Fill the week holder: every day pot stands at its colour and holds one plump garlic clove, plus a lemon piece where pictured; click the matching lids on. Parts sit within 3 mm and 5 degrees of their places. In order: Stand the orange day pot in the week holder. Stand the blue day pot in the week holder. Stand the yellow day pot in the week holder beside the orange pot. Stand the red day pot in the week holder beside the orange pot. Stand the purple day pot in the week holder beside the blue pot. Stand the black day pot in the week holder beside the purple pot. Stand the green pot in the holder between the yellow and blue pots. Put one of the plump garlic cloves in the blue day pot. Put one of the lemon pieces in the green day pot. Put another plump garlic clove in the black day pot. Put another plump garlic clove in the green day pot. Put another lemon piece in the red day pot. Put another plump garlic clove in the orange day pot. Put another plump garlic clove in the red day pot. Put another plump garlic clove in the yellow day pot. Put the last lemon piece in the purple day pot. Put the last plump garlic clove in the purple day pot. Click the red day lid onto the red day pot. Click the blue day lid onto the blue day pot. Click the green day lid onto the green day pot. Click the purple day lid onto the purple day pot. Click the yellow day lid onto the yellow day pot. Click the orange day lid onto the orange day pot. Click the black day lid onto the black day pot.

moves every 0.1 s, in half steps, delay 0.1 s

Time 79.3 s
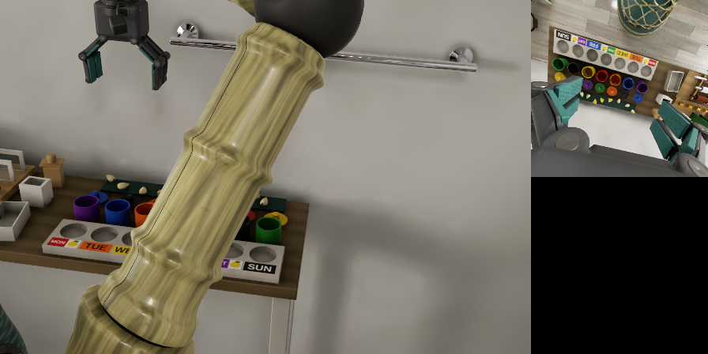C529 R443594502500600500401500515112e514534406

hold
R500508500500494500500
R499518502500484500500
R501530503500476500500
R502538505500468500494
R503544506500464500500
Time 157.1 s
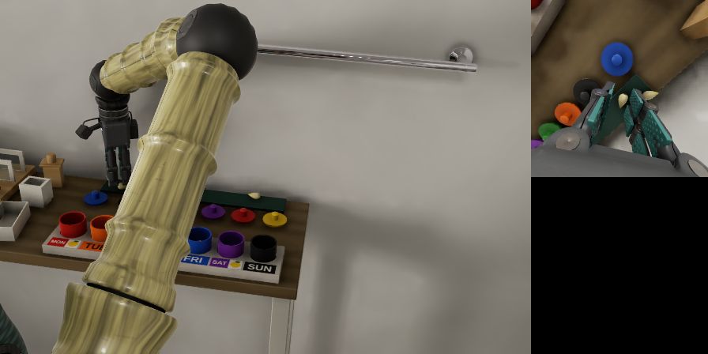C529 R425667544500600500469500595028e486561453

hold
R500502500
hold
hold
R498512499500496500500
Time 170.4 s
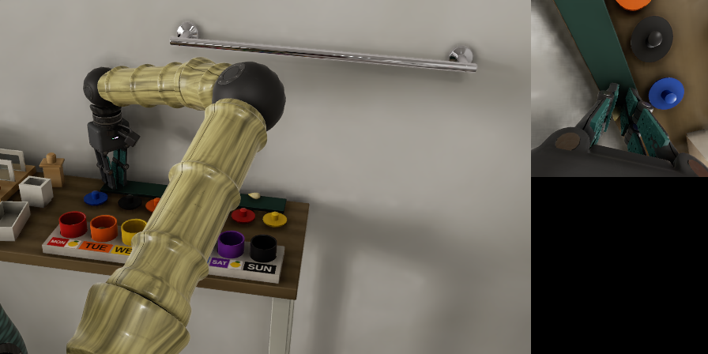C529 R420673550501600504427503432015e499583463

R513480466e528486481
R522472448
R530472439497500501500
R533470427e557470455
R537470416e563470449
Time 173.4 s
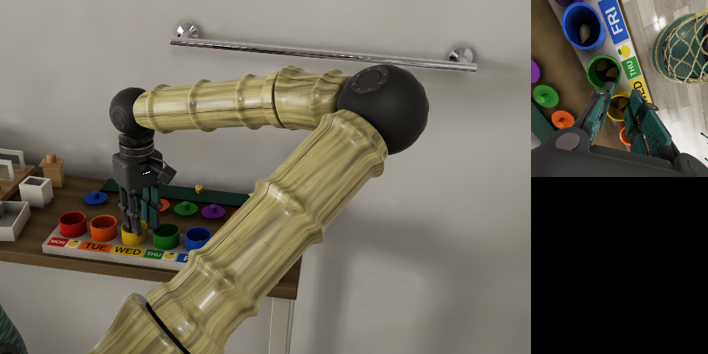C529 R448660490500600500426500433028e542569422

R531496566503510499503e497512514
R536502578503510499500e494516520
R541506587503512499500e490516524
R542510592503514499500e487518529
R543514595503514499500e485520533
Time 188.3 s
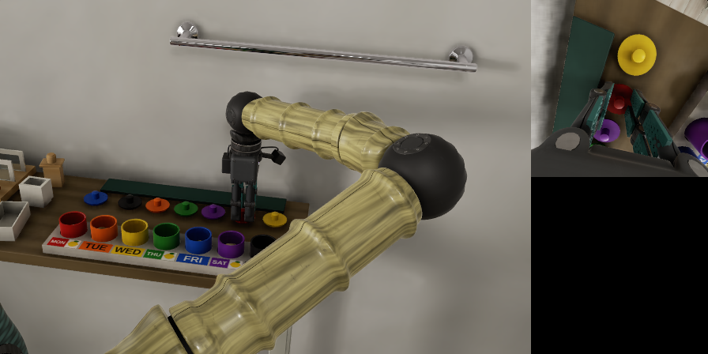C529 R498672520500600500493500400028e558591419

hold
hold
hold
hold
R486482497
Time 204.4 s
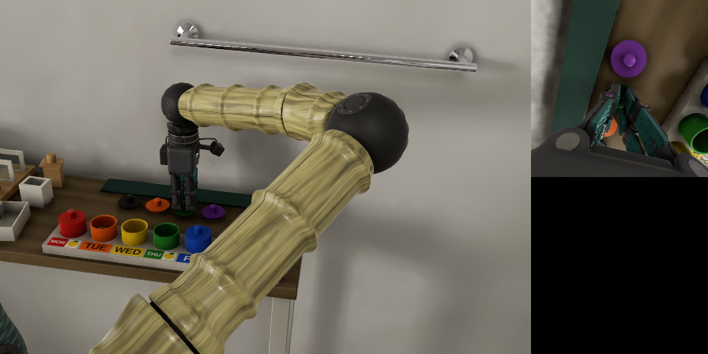C529 R465668521500600500493500400010e543582432

R489454434e521476459
R488456428e521476455
R489464426e520480456
R490472427e521484459
R491482435e520490465
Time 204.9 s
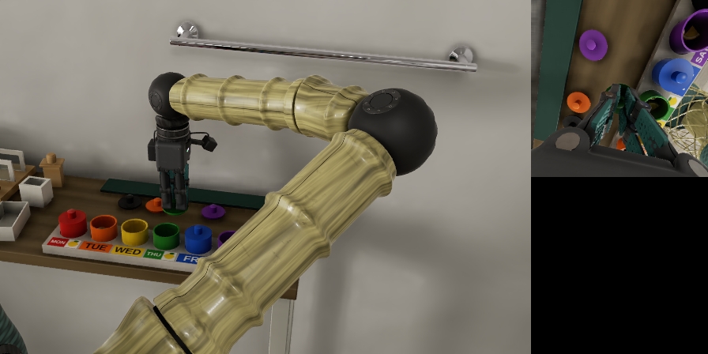C529 R462658504500600501493501400010e547577423

R490492441
R492502451
R494504463
R497508480
R498510495
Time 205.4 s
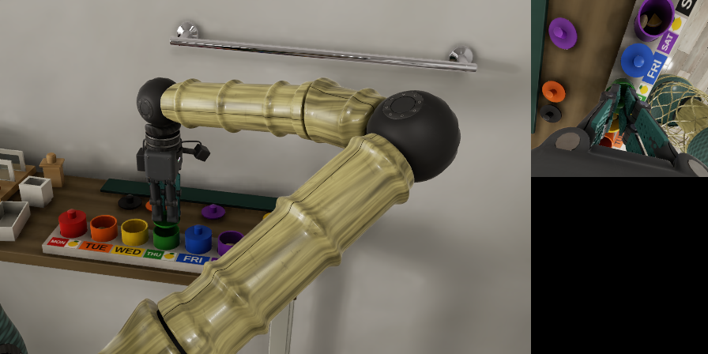C529 R460656489500600500493500400010e551575415

R500510500
R500506500
hold
hold
R499504502
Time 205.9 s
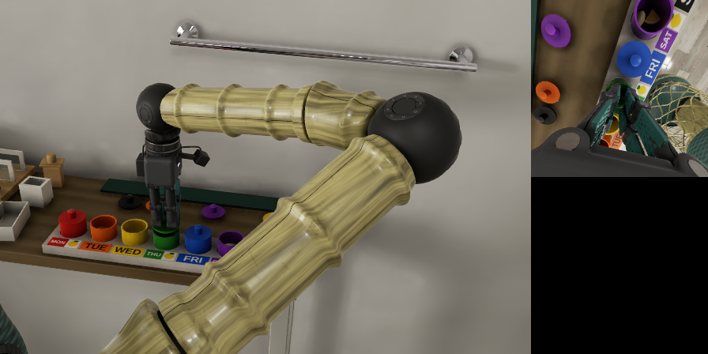C529 R460658488500600500493500400010e552575415

R499510502
R498514499
R498516499e504512505
R500522500
R500530500
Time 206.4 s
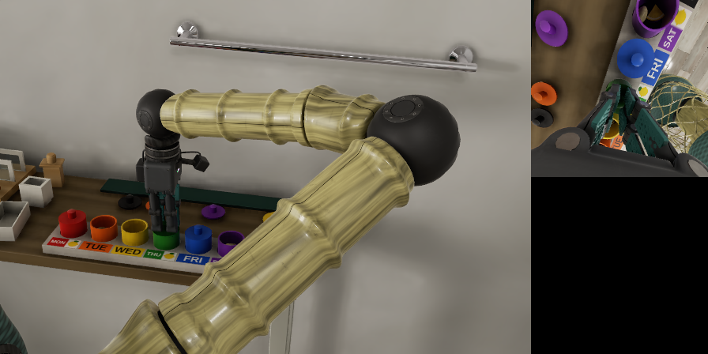C529 R460661488500600500493500400010e552577416

R499536502
R500538500
hold
R500532500
R500516500
R500500500497500501520
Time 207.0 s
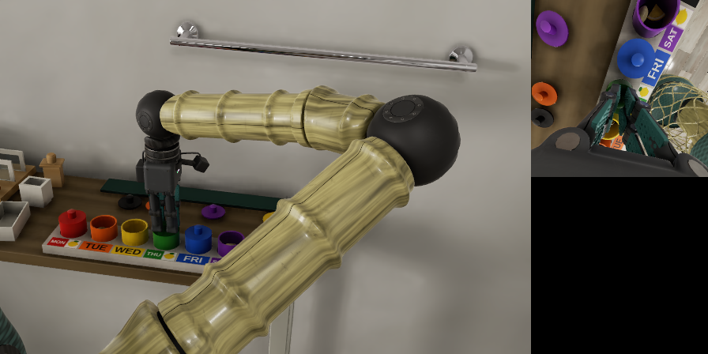C529 R460661488500600500493500400010e552576416

R500498500500500500500
hold
hold
hold
R500498500
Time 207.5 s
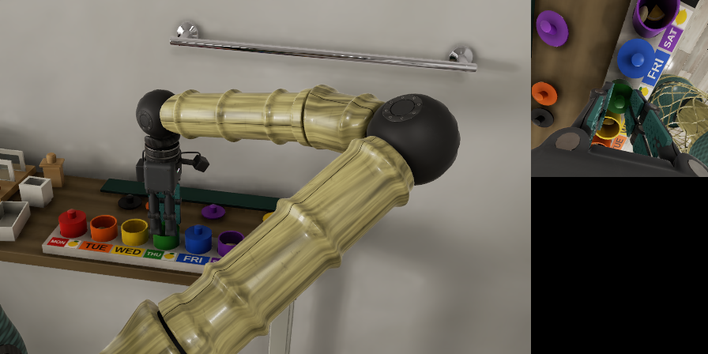C529 R460661488500600500493500400030e552576416

hold
hold
hold
R500486500e503502499
R501472503
R509470518
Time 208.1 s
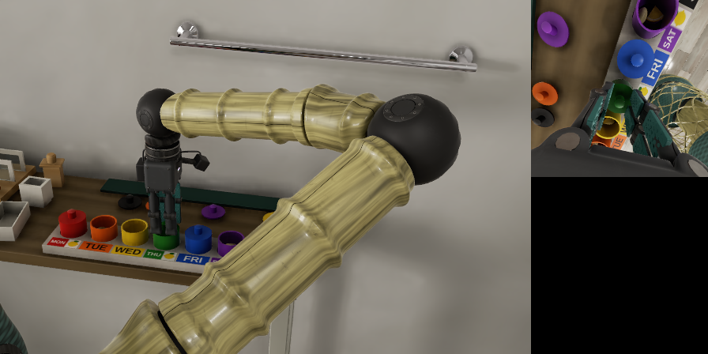C529 R460660488500600500493500400030e552576416

R520478535
R533494553
R541508569e499520520
R547518579e498526526
R548526581e497526528
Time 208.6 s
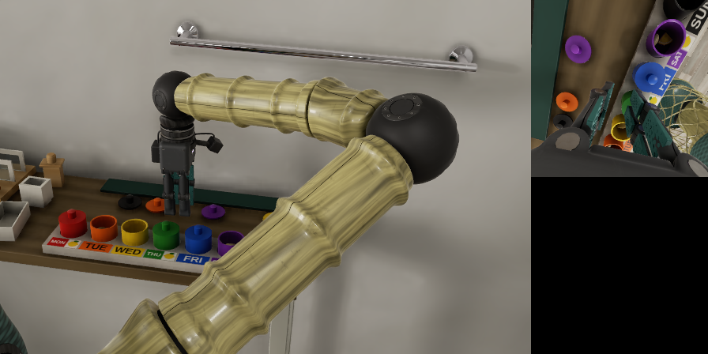C529 R467656500500600500493500400030e551577417

R547532579e492524532
R541534573e491524531
R534532560
R526530545
R513520523
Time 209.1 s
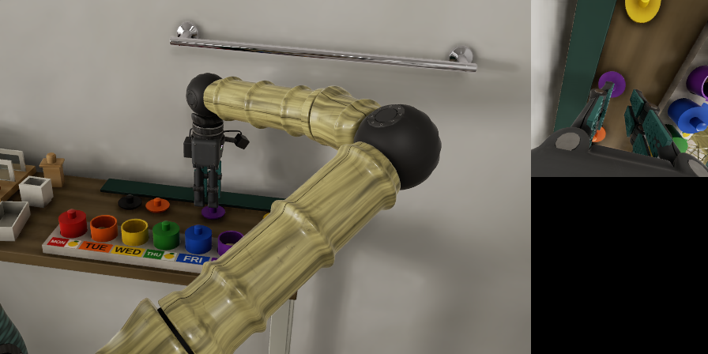C529 R479664520500600499493499400030e549584425

R503512506
hold
R498500499
hold
hold
R500514500
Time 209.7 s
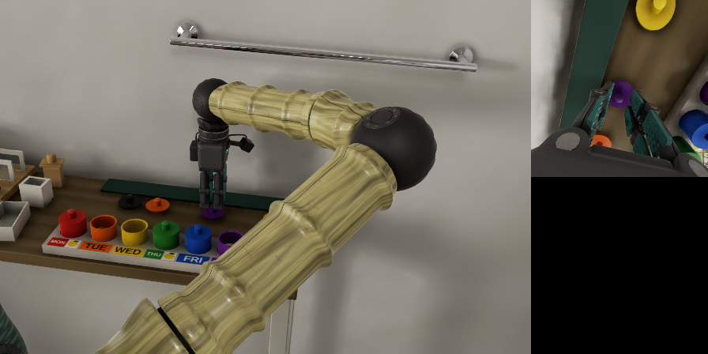C529 R481667523500600500493500400030e549585427

R500528500
R499526502
R497514501
R498504499
hold
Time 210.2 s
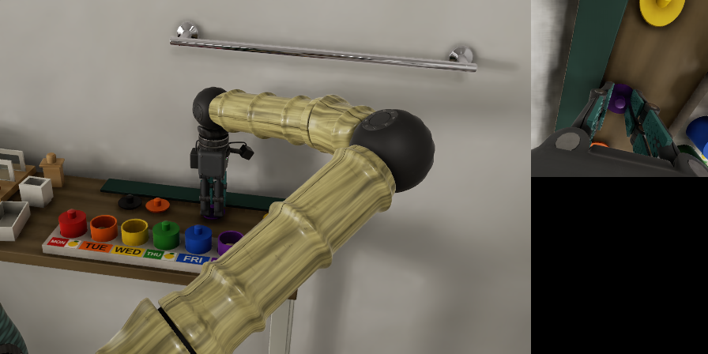C529 R481672523500600500493500400030e549586428

R500500500500500500470
hold
hold
hold
hold
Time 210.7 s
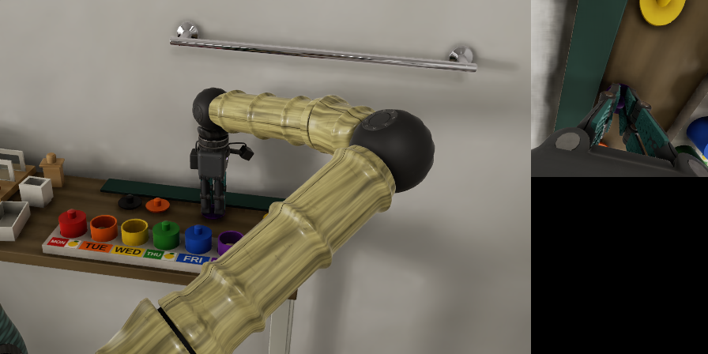C529 R481672523500600500493500400011e549587428

hold
R504486484e512502486
R509474466e522498471
R515464449e528488456
R518458439e533486445
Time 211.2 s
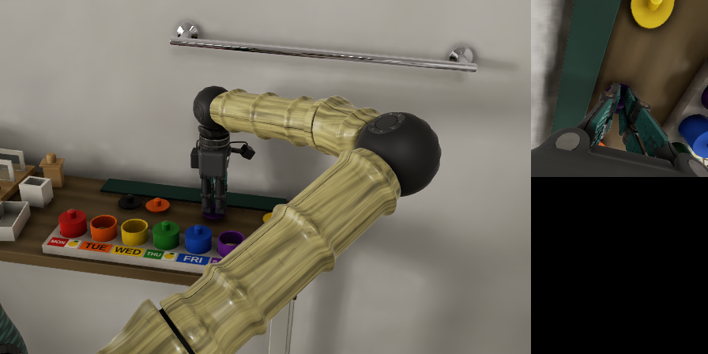C529 R482670520500600500493500400010e551586425

R519456429e537492438
R522458423e538494432
R523464422e538500432
R523470422
R521480425
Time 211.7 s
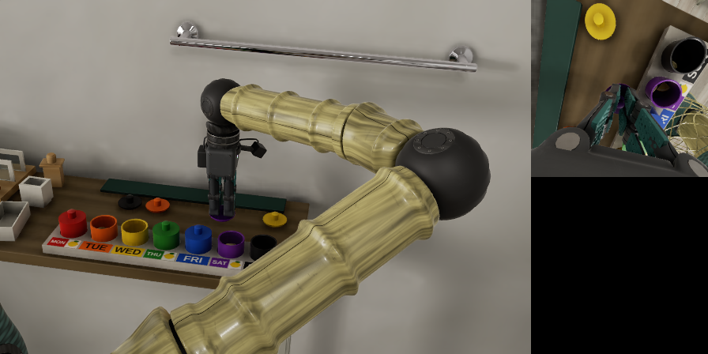C529 R488659501500600501493501400010e562584407

R518490435
R515498449
R511504461
R507506479e512516486
R501508494
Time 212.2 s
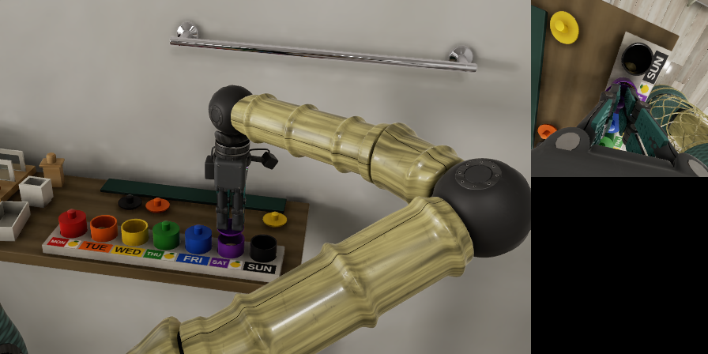C529 R493657484500600501493501400010e570588392

R499510502
R497506501
R498502499
hold
hold
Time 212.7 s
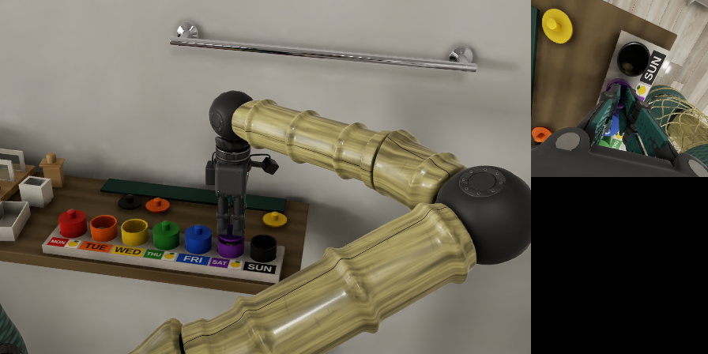C529 R493658483500600500493500400010e570589392

hold
R500504500
R500508500
R500512500
R500516500
R498524499
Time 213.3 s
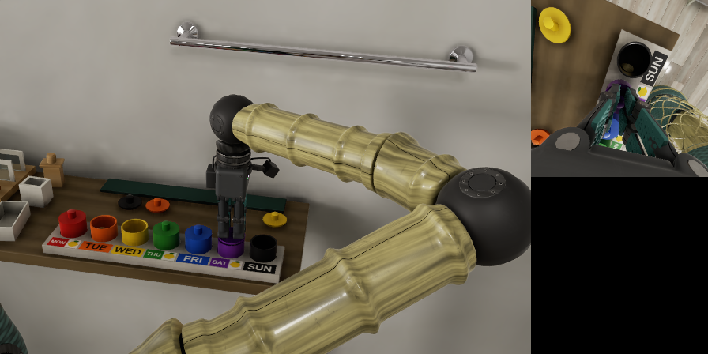C529 R493661484500600500493500400010e570589392

R498530499
R500536500
R500538500
hold
R500532500
R500516500
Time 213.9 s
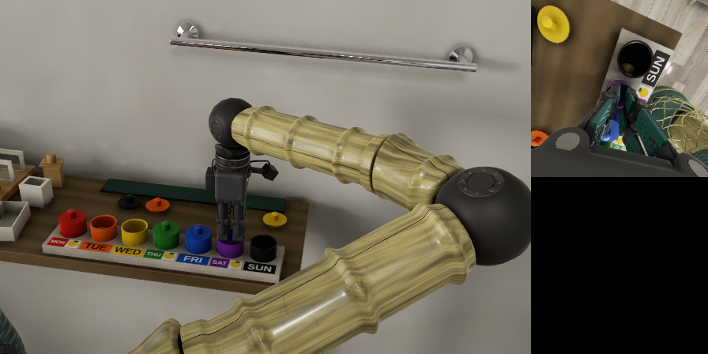C529 R493661484500600501493501400010e570589393

R500500500497500501519
R500498500
hold
R498496499
hold
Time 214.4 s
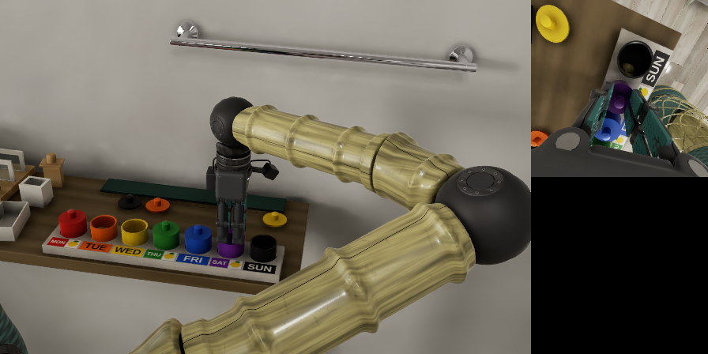C529 R493661484500600500493500400029e570589393

hold
hold
R500486500e501502498
R501472503e499498497
R511470517e496494503
R522476536e494494511
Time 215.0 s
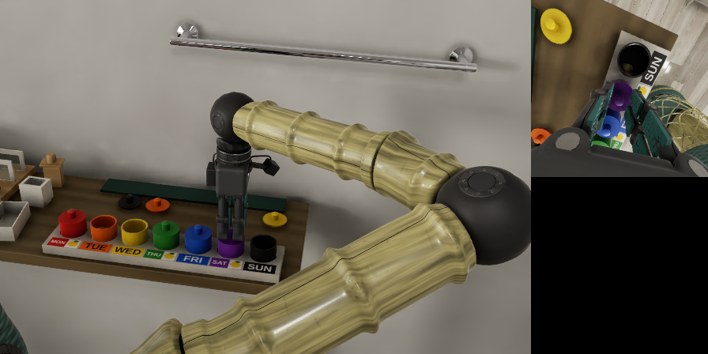C529 R493657484500600500493500400029e570588393

R535492554e492498520
R544508568e490502528
R551520576e489506535
R552526579e489510539
R551532580e487512543
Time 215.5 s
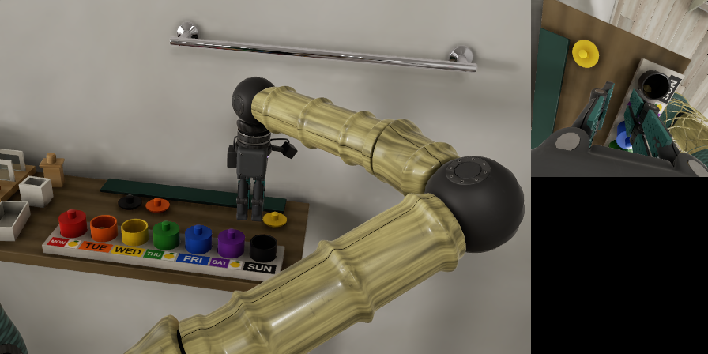C529 R505658501500600499493499400029e567589401

R547534574e486512540
R538534561e489514535
R529528544
R515520523
R503512506
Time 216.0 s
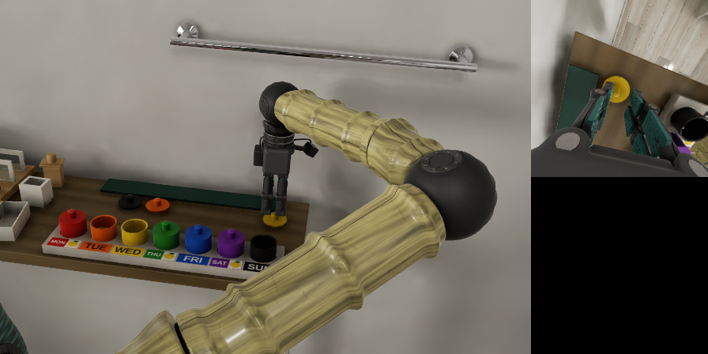C529 R515666518500600499493499400029e564592409

hold
R498500499
hold
hold
R498514499
R498528499
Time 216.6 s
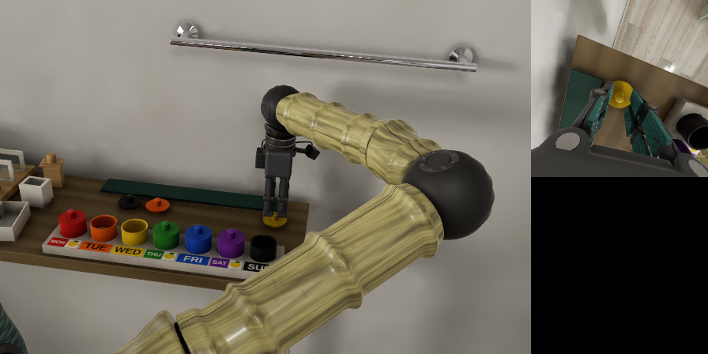C529 R516667518500600500493500400029e564592409

R500526500
R499514502
hold
hold
R500498500500500500470
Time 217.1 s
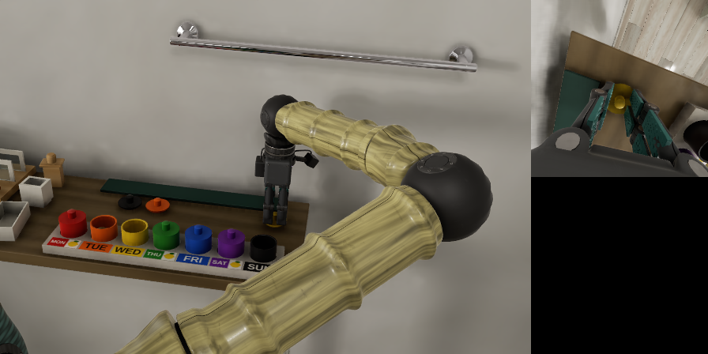C529 R515673518500600500493500400029e564593410

hold
hold
R498500499
hold
hold
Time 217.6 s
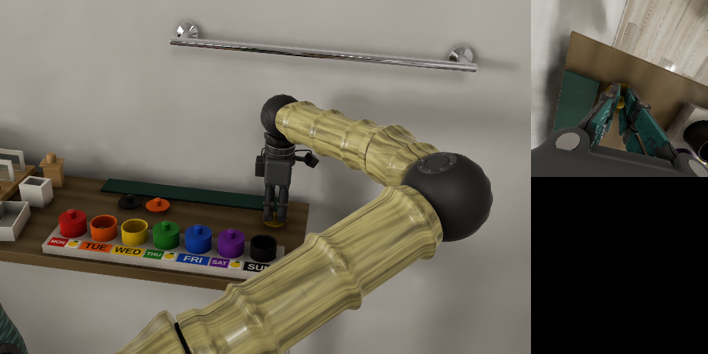C529 R515672518500600500493500400010e564593410

hold
hold
R485490494
R468482488e498494499
R451474481e496488500
R438470477e490480502
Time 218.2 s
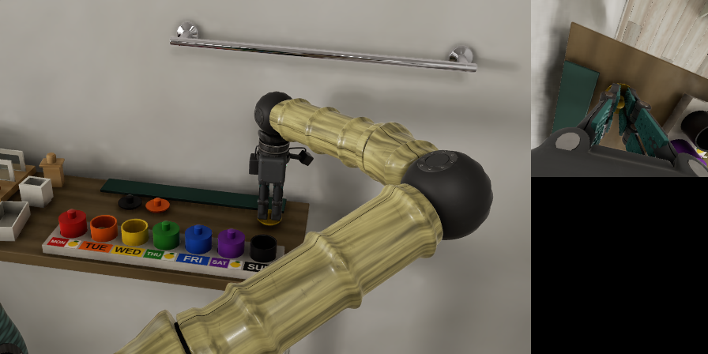C529 R511670516500600500493500400010e564593410

R426466473e487476504
R417464468e483472507
R411464467e478468511
R405464466e477468515
R404466464e474468516
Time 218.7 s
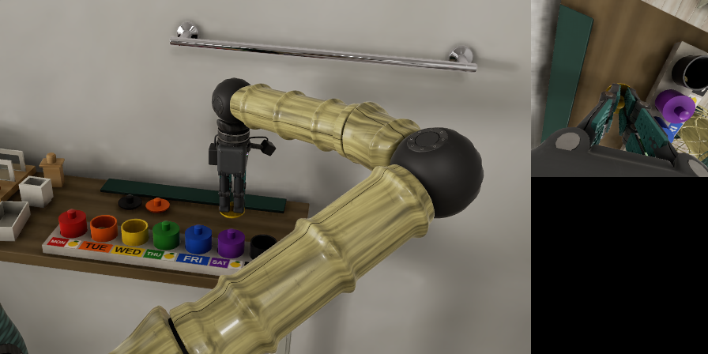C529 R487660507500600500493500400010e558584412

R402468463e470466518
R402472463e467466521
R403476465e465468524
R409486466e464472526
R417494468e464474526
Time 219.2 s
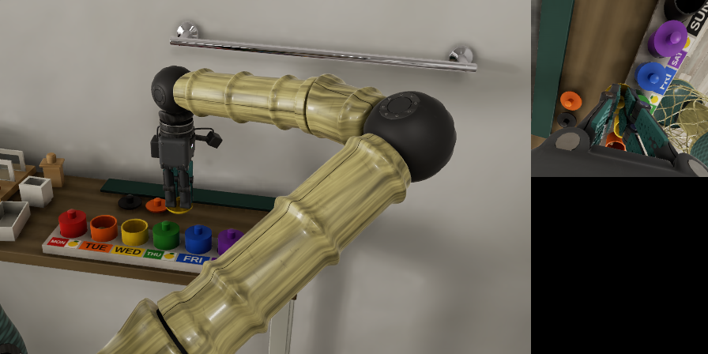C529 R460653497501600500493500400010e549574419

R426502473e466480525
R433506477e469484525
R447514481e475490523
R464516488e482496518
R481516493e492502511
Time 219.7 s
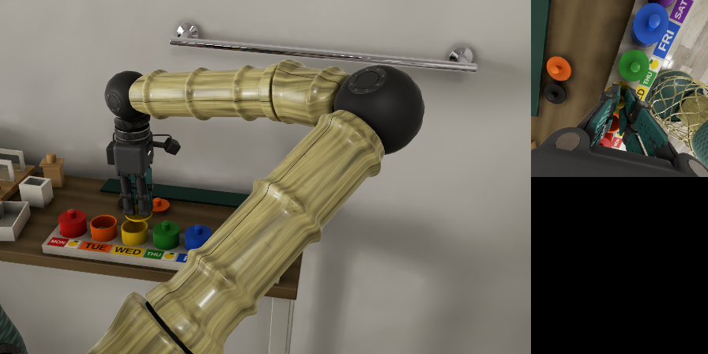C529 R444655491500600500493500400010e541570425

R495516497
R500512500
R500508500
hold
hold
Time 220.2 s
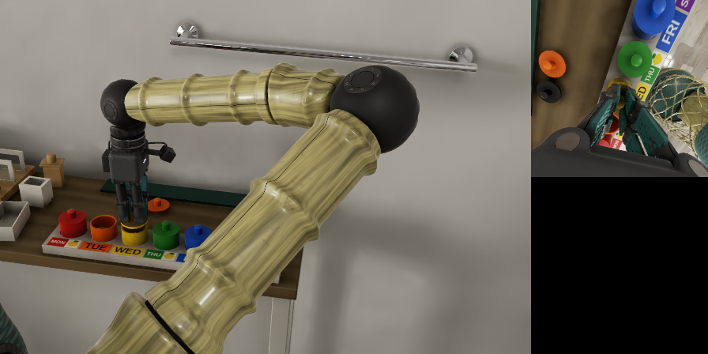C529 R444658491500600500493500400010e540571426

R500500500
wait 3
R500504500
R500510500
R500514500
R497516501
R497522501
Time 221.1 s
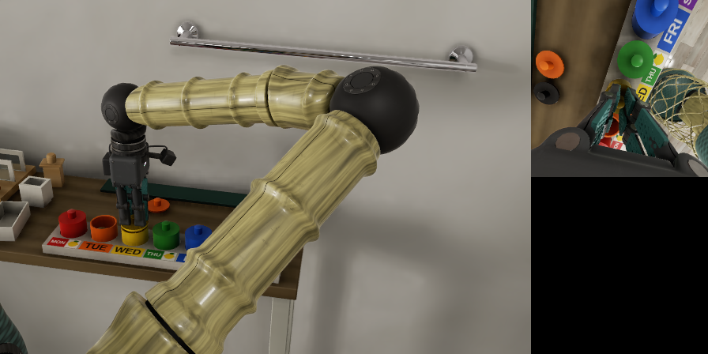C529 R444660491500600500493500400010e540571427

R500528500
R500534500e503518511
R500538500
hold
R500532500
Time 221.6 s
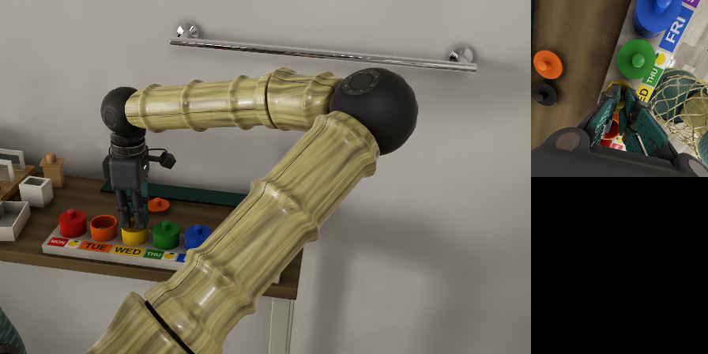C529 R444661491500600501493501400010e540572427

R500516500
R500500500498500499520
R500496500
R498496499500500500500
hold
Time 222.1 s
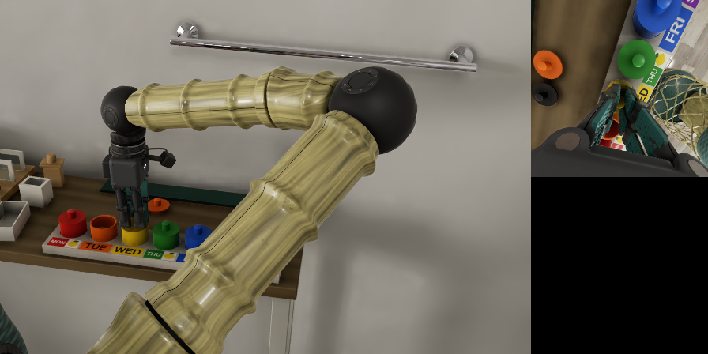C529 R444661491500600500493500400010e540571427

hold
R500500500
hold
hold
hold
R500486500
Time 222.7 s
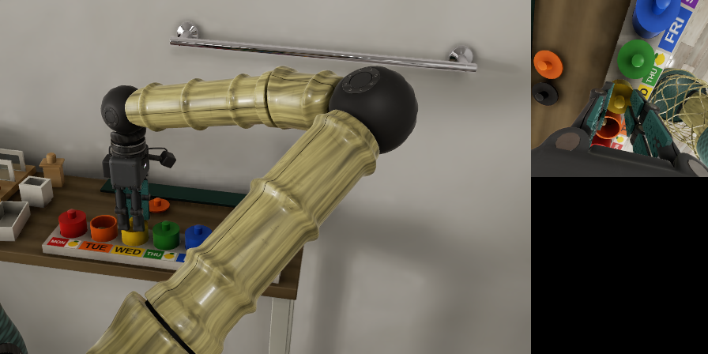C529 R444661491500600500493500400030e540571427

R501472503
R501470519e498498499
R503478538e492506511
R506494557e486508522
R510504573e482512531
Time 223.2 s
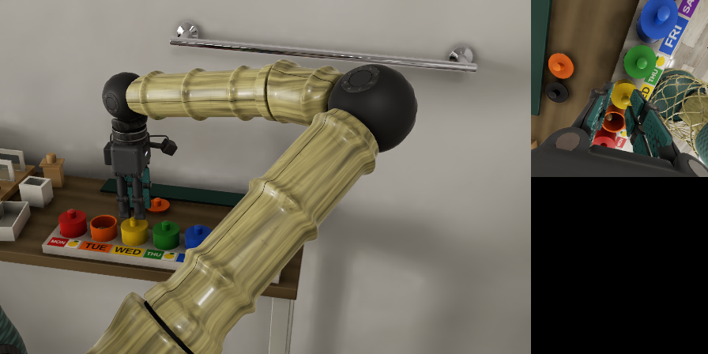C529 R444655495500600500493500400030e539571427

R511518582e478518538
R511528587e475524543
R510532584e475526543
R509534579e476528542
R508534563
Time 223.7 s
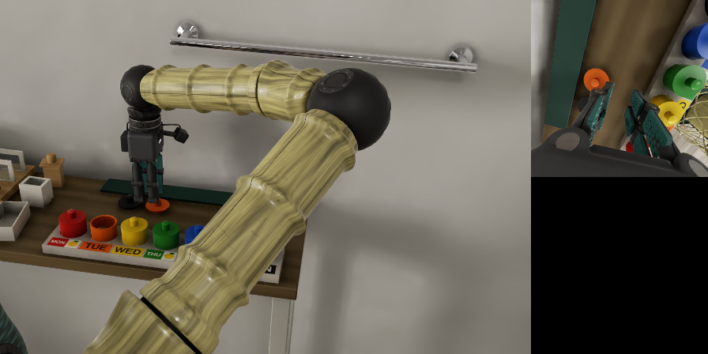C529 R448661519500600499493499400030e532578440

R507532547
R504522527
R500510509
R498504499
hold
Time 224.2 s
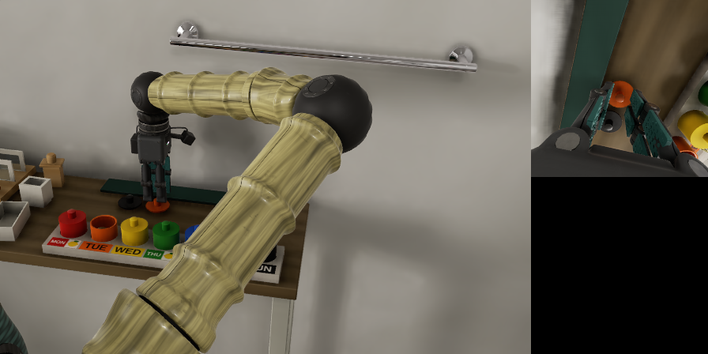C529 R449667528500600500493500400030e529581444

hold
hold
R500514500
R500528500
R500526500
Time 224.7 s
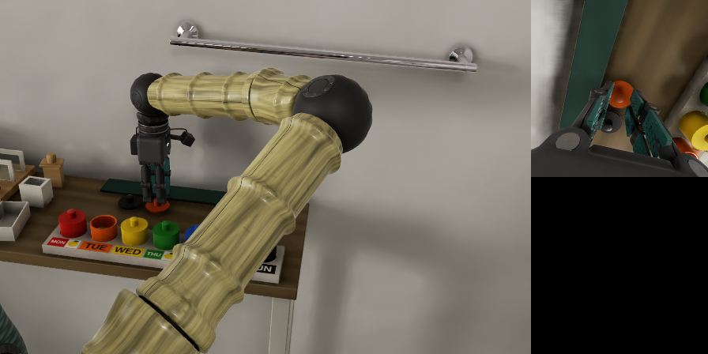C529 R449669528500600500493500400030e529581444

R500514500
hold
hold
R500500500500500500470
hold
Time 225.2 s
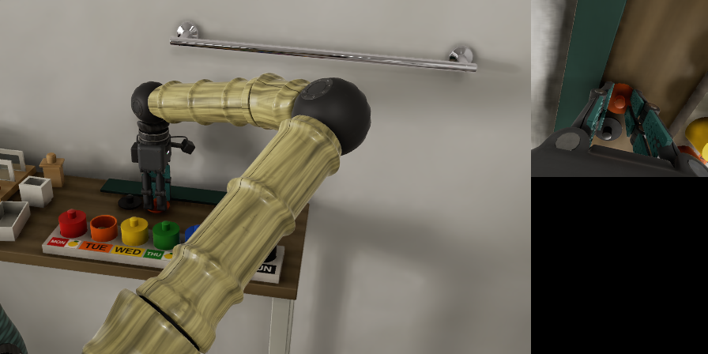C529 R449672528500600500493500400030e529582445

hold
hold
hold
hold
R491486486e505498494
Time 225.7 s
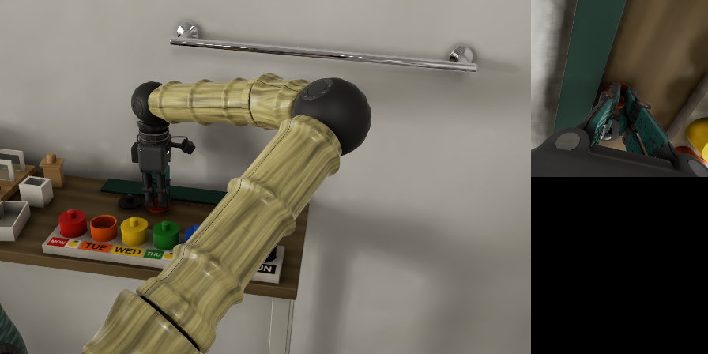C529 R449672528500600500493500400010e529582445

R482472470
R473462457
R465458446
R460458439e501470480
R458460433e501472480
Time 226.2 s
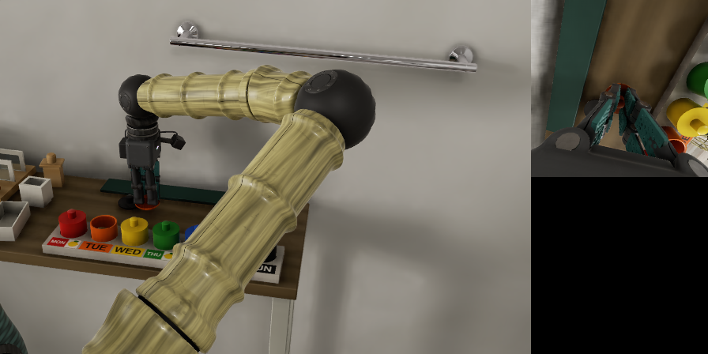C529 R444665519500600500493500400010e530577441

R456466432e499472481
R456472432e495472484
R461480437e493476487
R464490443e491482491
R471500456e493488496
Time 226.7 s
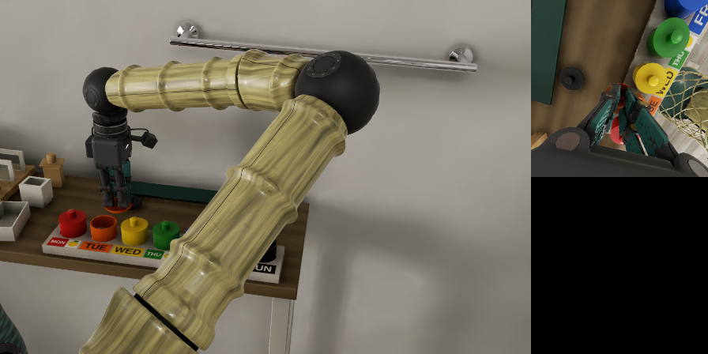C529 R431656499500600500493501400010e528568435

R478504468e494494499
R487506482
R497508494
R500508500
R500506500
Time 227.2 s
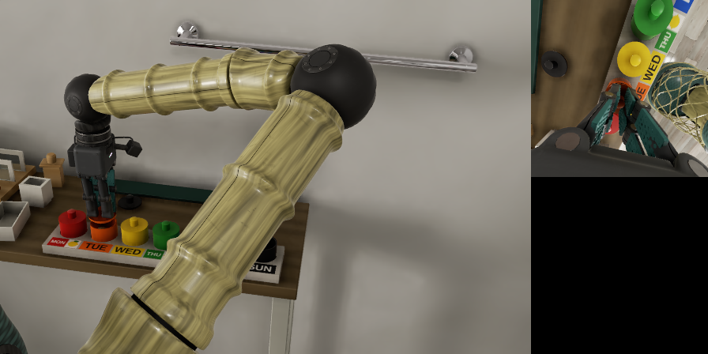C529 R427658493500600500493500400010e528568436

hold
hold
hold
R500506500
R500510500
R499514502
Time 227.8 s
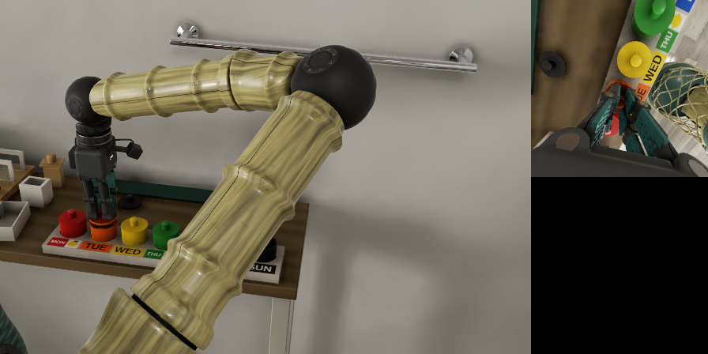C529 R428659493500600500493500400010e528568436

R500516500
R500524500
R500530500
R500536500
R500538500e502518513
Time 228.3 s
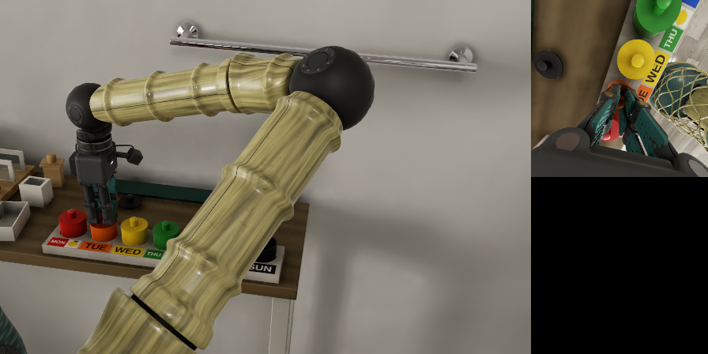C529 R427661493500600500493500400010e527568437

hold
R500532500
R500516500
R500500500498500499520
R500498500
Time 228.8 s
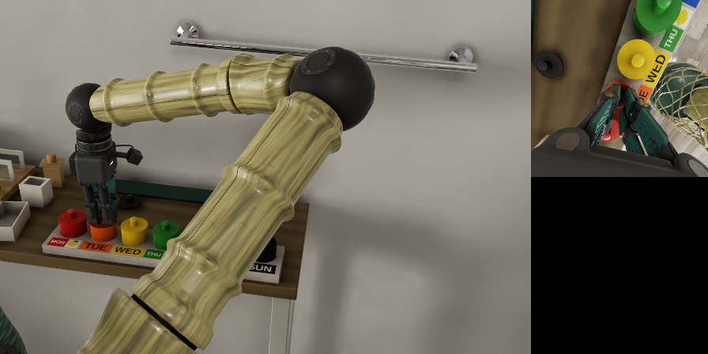C529 R427661493500600500493500400010e527569437

hold
hold
R500498500
hold
hold
hold
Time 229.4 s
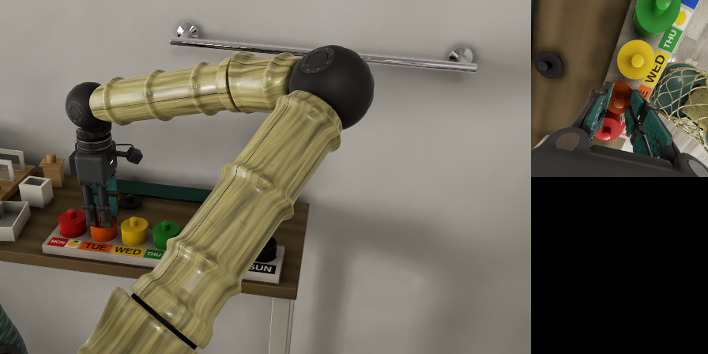C529 R427661493500600500493500400030e527568437

R500486500
R499472502e505496494
R502470517
R505478539
R507492560
